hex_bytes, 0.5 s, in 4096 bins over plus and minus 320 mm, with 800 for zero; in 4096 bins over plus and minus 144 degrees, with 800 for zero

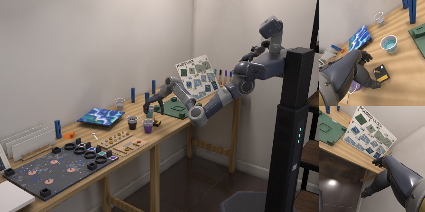R 598 672 2406, 0 100 0, -69 0 72, 96, tips 15 -12 123, 21 106 124, 4 106 125, -13 107 122, -28 104 102. L -28 851 2077, 0 100 0, 95 0 -31, 81, tips 15 1 125, 21 -95 125, 4 -95 125, -12 -96 122, -28 -97 106. Base. Camera 934, 0 36 93, 100 0 0

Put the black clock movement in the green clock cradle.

80080080080080080000080080080080080080080080080080080080080080080080180A96B7FF8037F6270800800800800800800800800800800800800800800800800800800
